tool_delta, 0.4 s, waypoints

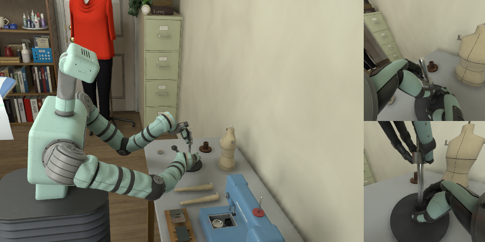R 82 832 1289, -26 70 67, 88 -11 46, 46, tips 13 10 104, 18 69 105, 3 69 105. L 78 727 1292, 54 84 -7, -12 0 -99, 28, tips 13 -19 104, 18 -60 106, 3 -60 106. Base. Camera 860, 2 43 90, 100 -6 0

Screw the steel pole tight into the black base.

R496499504500499500503t496498501i500500500m499502501 L500498503500500500490t500496500i500506499m501506499 B500500500
